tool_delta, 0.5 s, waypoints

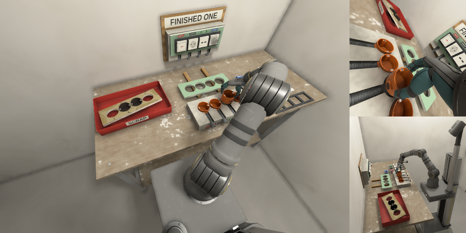R 293 534 518, -1 100 -1, -84 -1 54, 58, tips 13 5 105, 20 75 106, 5 76 105. Base. Camera 642, 0 82 57, 100 0 0

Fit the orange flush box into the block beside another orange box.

R500500511500500499485t499517499i499492500m500490499 B500500500
